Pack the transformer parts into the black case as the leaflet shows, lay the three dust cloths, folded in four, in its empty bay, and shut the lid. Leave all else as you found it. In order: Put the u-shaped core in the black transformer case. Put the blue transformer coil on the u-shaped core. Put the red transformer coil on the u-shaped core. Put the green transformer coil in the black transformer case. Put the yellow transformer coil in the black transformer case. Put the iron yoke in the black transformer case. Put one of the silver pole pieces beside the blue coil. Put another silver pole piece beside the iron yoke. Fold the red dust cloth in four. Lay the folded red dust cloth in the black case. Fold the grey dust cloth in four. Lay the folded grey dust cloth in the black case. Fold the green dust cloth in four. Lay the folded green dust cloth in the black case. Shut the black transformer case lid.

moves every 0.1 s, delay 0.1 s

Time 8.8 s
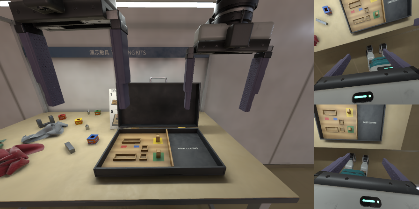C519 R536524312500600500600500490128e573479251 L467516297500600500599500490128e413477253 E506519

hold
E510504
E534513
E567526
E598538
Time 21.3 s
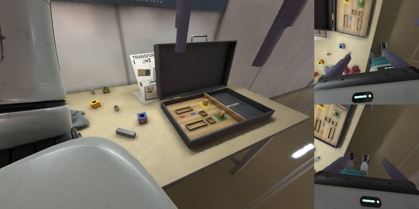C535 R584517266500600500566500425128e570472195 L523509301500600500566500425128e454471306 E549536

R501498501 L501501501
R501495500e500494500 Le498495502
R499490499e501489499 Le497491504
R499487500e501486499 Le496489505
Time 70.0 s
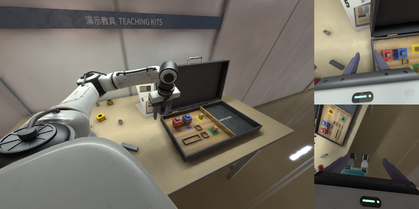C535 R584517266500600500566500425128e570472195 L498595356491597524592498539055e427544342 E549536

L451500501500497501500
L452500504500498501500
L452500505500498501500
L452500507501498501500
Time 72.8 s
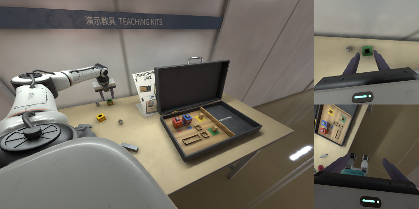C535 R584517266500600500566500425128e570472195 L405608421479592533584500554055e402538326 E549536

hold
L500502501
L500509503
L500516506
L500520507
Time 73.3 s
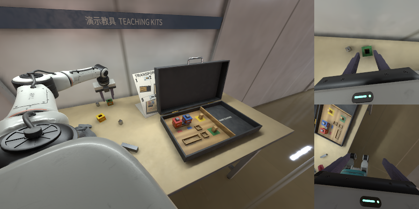C535 R584517266500600500566500425128e570472195 L404611422479592533584500554055e404539327 E549536

L498520507
L496519507
L495518506
L497511504
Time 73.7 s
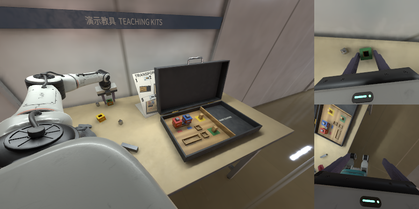C535 R584517266500600500566500425128e570472195 L403620425479592533584500554055e408541331 E549536

hold
hold
hold
L500500500500501500494
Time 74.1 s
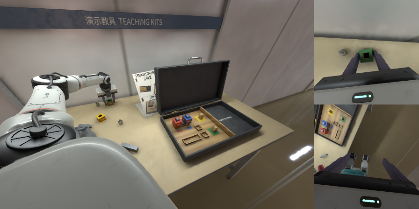C535 R584517266500600500566500425128e570472195 L403622426479592533584500554055e408541331 E549536

hold
hold
hold
L500500500500499500494
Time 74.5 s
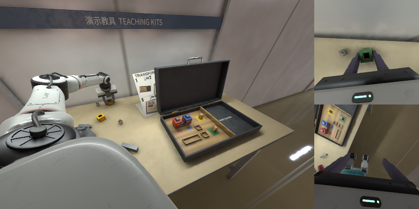C535 R584517266500600500566500425128e570472195 L403622426479592533584500554049e408541331 E549536

hold
L500500500500500500494
hold
hold
hold
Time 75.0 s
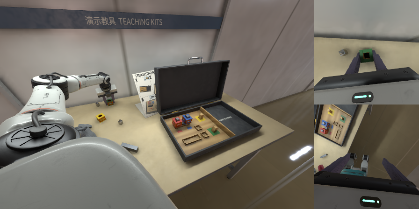C535 R584517266500600500566500425128e570472195 L403622426479592533584500554044e408541331 E549536

L502489497
L504477493
L508467486
L514463479500501500500
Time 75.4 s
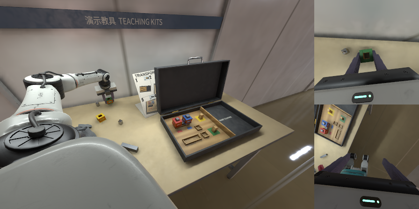C535 R584517266500600500566500425128e570472195 L405613422479592533584500554044e404538327 E549536

L520467472500502500500
L524475467500503499500e480495479
L528481464
L530485463499502500500
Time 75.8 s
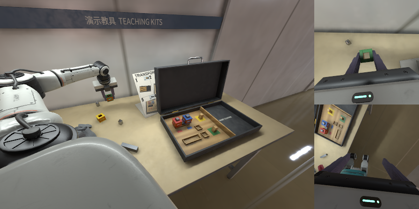C535 R584517266500600500566500425128e570472195 L415601409481592535586499551044e395535318 E549536

L531488463499503500500
L533490464
L534492464499502500500
L536494465499503500500
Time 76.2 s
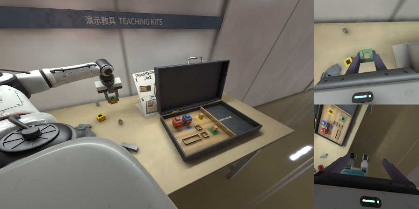C535 R584517266500600500566500425128e570472196 L429596393481592535588499548044e392533313 E549536

L537495467e501505503
L539495468499502499500
L541496470
L541498471499502500500
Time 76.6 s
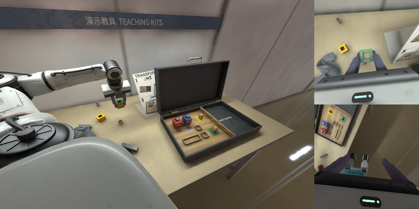C535 R584517266500600500566500425128e570472195 L446594379483592536589499545044e393535316 E549536

L542497473499502500500
L542497474499502500500
L543497475500502500500
L544497476
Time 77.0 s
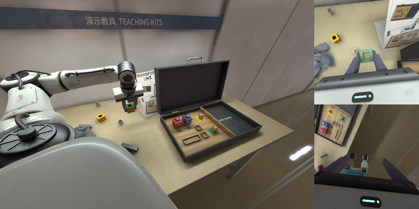C535 R584517266500600500566500425128e570472195 L465593367484592536590499543044e403537327 E549536

L544498478499502500500
L545499480
L546499482500502499500
L547499483500502499500
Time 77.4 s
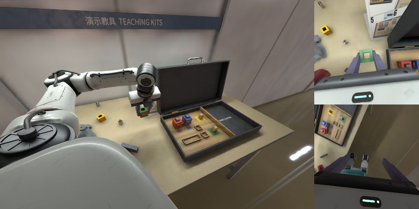C535 R584517266500600500566500425128e570472195 L485592358484592536591500540044e421542339 E549536

L547499485500502500500
Re500501500 L548500487e551498516
L548501488500501499500e548486512
Re500502500 L548501489500502499500e546481507
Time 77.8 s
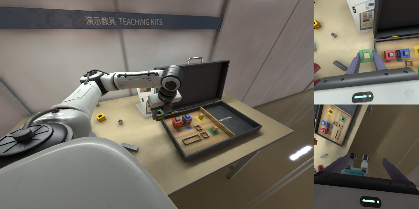C535 R584517266500600500566500425128e570472195 L506592352485592536592500539044e444541347 E549536

L548501490e546479503
L549502492e546475499
L549503493500501499500e546477495
L548503495500502499500e545485492
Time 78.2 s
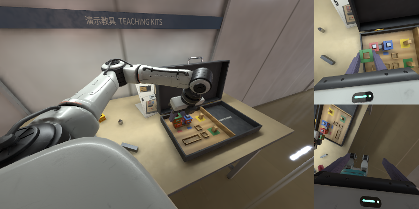C535 R584517266500600500566500425128e570472195 L527593348485592536593500537044e466531346 E549536

L548503498
L549504500
L549505503500502499500
L549506506
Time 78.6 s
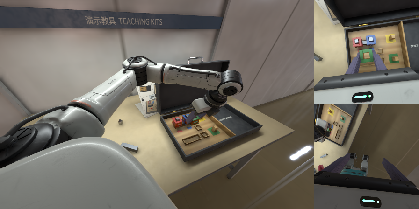C535 R584517266500600500566500425128e570472195 L549595348486592536593500536044e485530341 E549536

L548508508
L547510508
L543511508
L538511508
